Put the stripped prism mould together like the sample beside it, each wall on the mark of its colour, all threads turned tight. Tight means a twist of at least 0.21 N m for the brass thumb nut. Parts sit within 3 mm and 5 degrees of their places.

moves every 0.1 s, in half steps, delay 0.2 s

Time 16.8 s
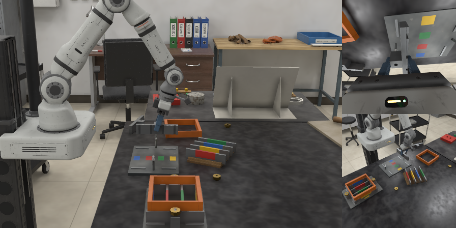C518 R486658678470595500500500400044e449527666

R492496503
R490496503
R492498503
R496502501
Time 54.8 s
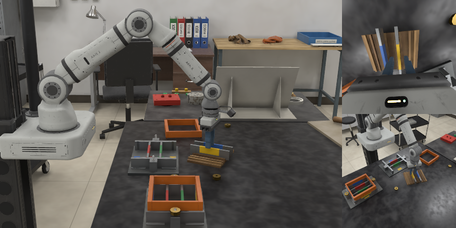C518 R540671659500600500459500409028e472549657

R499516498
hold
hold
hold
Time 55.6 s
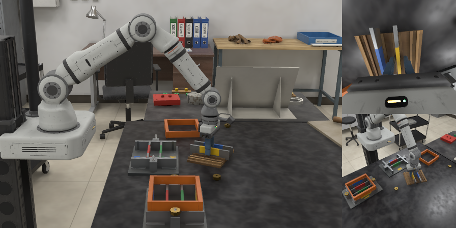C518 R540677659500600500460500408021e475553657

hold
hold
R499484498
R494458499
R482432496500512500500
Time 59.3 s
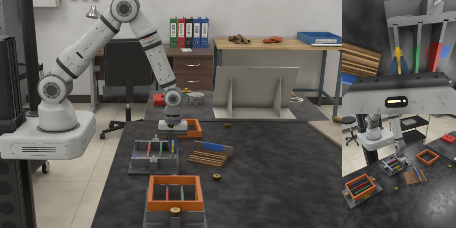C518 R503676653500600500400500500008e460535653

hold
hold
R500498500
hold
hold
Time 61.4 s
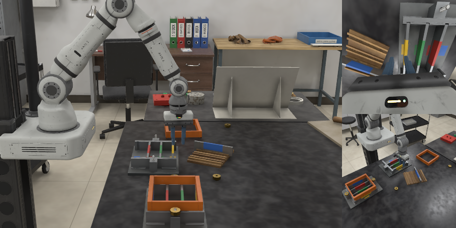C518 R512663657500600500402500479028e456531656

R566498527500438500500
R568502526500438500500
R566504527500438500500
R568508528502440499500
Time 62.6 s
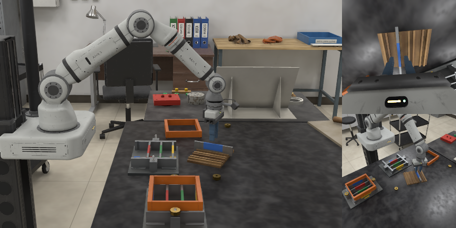C518 R545666670500600500460500409028e472550662

R500530500
R499538498
R500538500
R500536500
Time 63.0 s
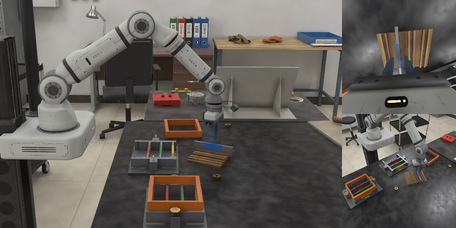C518 R545669670500600500459500409028e473551662

R498530501
R500516500
hold
R499500498
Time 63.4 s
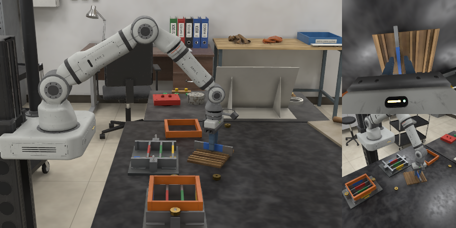C518 R545677670500600500459500409028e477556663

hold
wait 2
R500500500501500502472
hold
hold
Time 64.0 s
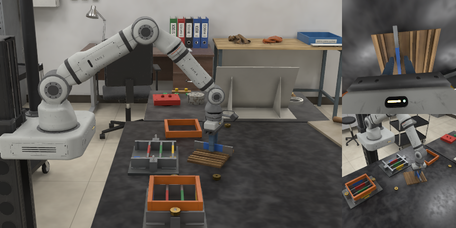C518 R545677670500600500459500409028e477556663

R498498501
hold
hold
R497484500
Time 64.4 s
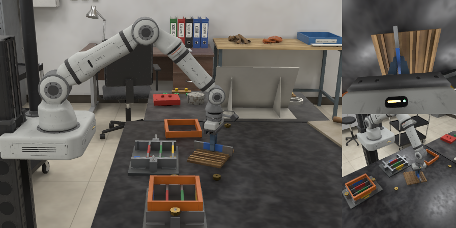C518 R545678670500600500459500409008e477556662

R493458498
R475434494499490498500
R449420489499472498500
R428428485500456500500
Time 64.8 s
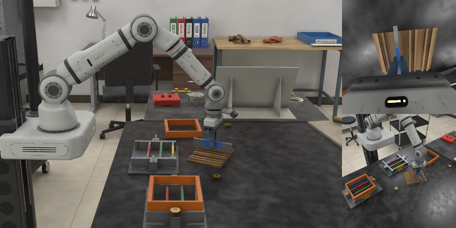C518 R543672669500600500460500408008e475554662

R420450481500446500500
R420470481501442502500
R421482483501440502500
R424488483498440501500
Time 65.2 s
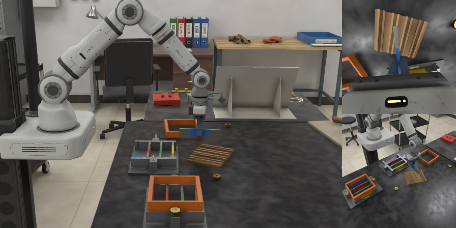C518 R528660666501600500494500400008e463538660

R427490484498440501500
R428492485500440500500
R429492484500440500500
R429492484500440500500
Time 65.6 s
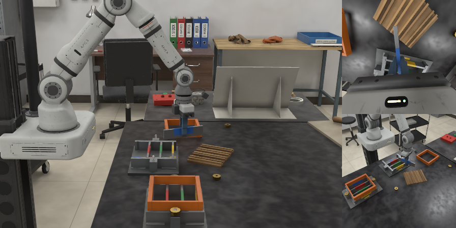C518 R512658663500600500538500408008e453529658

R429492484500440500500
R427494484500440500500
R427494484498440501500
R424496483498440501500
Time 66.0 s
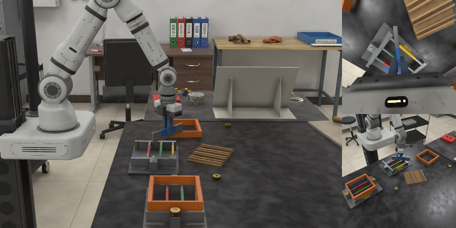C518 R494657659501600500579500439008e442522656

R421500483500440500500
R418508483500442500500
R420518481500446500500
R435528485498460501500
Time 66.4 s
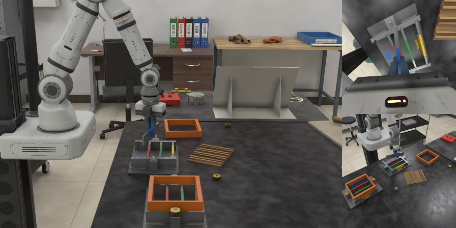C518 R477658655501600500598500479008e433517654

R460534491498476501500
R482528496500488500500
R494512499
R497500500
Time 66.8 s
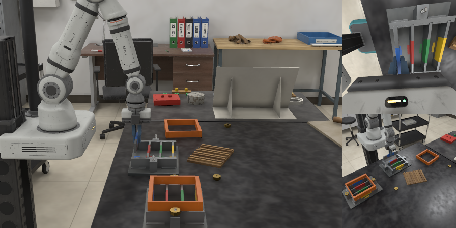C518 R467665653500600500600500501008e436519653

hold
hold
R500498500498500501500
R500498500496502501500
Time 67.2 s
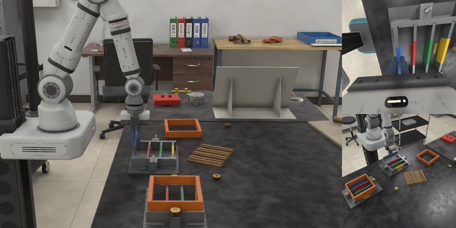C518 R467665653500600500600499501008e437519653

R501498502497502500500
R501500502502500499500
R500502500
R499504498503500500500
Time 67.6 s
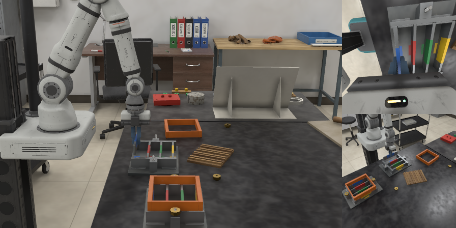C518 R467666653500600499600500500008e437519654

R498504501
R500506500
R500506500
R500506500
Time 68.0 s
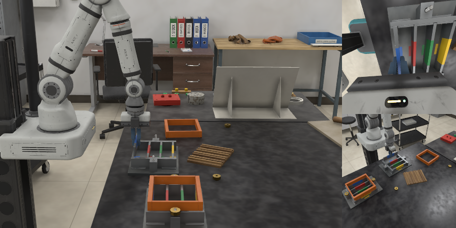C518 R467667653500600500600500500008e439520653

hold
hold
hold
R499512498
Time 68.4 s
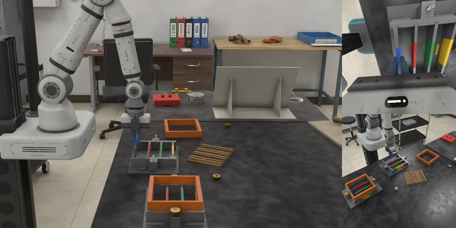C518 R467668653500600500600500500008e440521653

R499528498
R500534500
R498532501
R498524501
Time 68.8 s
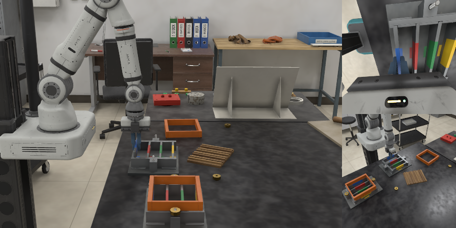C518 R467674653500600500600500500008e446524653

R500516500
R499506498
hold
hold
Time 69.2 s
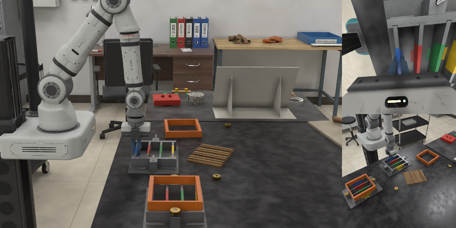C518 R467678653500600500600500500008e451528653

R500498500
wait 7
R500500500500500500516
R500502500
hold
hold
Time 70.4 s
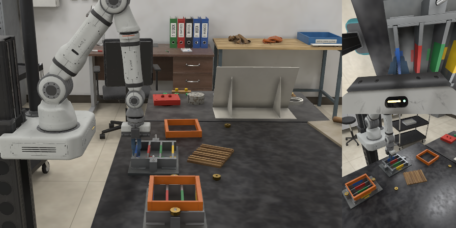C518 R467678653500600500600500500008e451528653

hold
hold
R498502501
hold
hold
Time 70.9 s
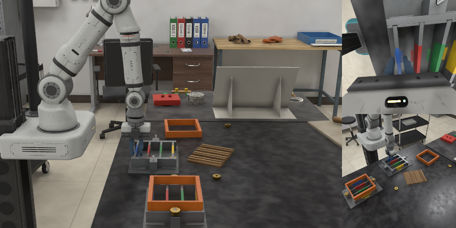C518 R467678653500600500600500500024e451528653

hold
R503472498500500500523
R511442494
R529422482500496500500
R555420470500490500500
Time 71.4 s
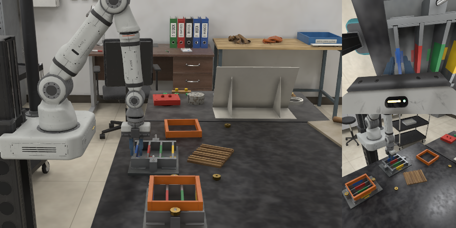C518 R468674653500600500600500500025e445523653

R582442456500486500500
R598472449500484500500
R605498446500484500500
R607512445500482500500
